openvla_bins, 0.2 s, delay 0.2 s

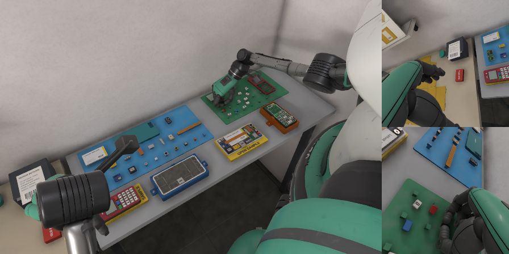R 134 -90 1150, 4 65 76, -89 36 -27, 0, tips 18 35 106, 19 54 108, 7 43 69, -9 41 62, -21 40 56. L -202 156 500, 4 66 75, 83 40 -39, 96, tips 15 12 123, 21 -106 124, 4 -106 125, -12 -107 122, -28 -104 102. Base. Camera 812, -3 -66 -75

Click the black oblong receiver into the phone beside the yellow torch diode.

149 123 116 130 158 161 0 128 128 128 128 128 128 128 128 128 128 128 128 128 128 128 128 128 128 128 128 128 255 128 128 128 128 128 128 128 128 128 128 128 128 128 128 128 128 128 128
